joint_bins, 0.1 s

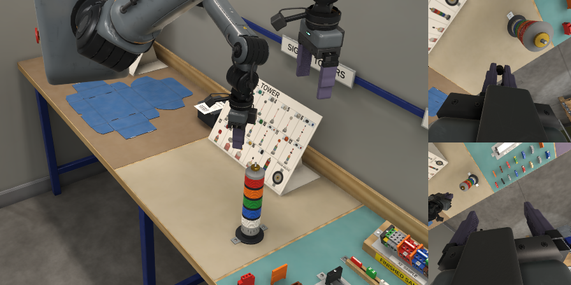R joints -34 137 45 112 -75 34 147, 446 -295 644, 0 0 -100, 0 -100 0, 94. L joints 75 13 -105 92 -72 -15 137, 407 30 287, 0 0 -100, -52 -86 0, 15. Torso joints 734. Base. Camera -47 -1212 1160, 24 80 -55, 96 -27 3

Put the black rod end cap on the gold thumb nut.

128 128 128 128 128 128 128 255 134 118 124 121 131 136 131 22 128 128 128 128
